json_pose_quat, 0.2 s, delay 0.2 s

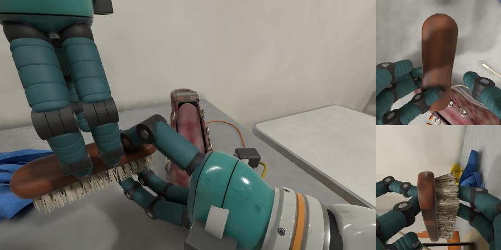R 354 16 931, 68 74 0, 1 -1 -100, 31, tips 0 -24 145, 12 24 146, -12 24 146. L 350 47 968, -1 1 -100, 93 36 0, 57, tips 0 38 145, 12 -37 147, -12 -37 146. Base. Head -12 30. Camera 197 -19 1059, 85 -18 -50, -21 -98 0
{"right": {"position": [0.354, 0.016, 0.931], "rotation": [0.657, -0.661, 0.252, -0.260], "gripper": 0.031, "thumb": [0.000, -0.024, 0.145], "index": [0.012, 0.024, 0.146], "middle": [-0.012, 0.024, 0.146]}, "left": {"position": [0.350, 0.047, 0.968], "rotation": [0.005, -0.564, -0.826, -0.001], "gripper": 0.057, "thumb": [0.000, 0.038, 0.145], "index": [0.012, -0.037, 0.147], "middle": [-0.012, -0.037, 0.146]}, "base": [0.000, 0.000, 0.000], "head": [-0.209, 0.526]}

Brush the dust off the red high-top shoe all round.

{"right": {"gripper": 0.016, "thumb": [0.000, 0.005, 0.131], "index": [0.012, -0.001, 0.136], "middle": [-0.012, -0.002, 0.136]}, "left": {"position": [0.349, 0.047, 0.945], "rotation": [0.004, -0.564, -0.826, 0.000], "gripper": 0.058}}
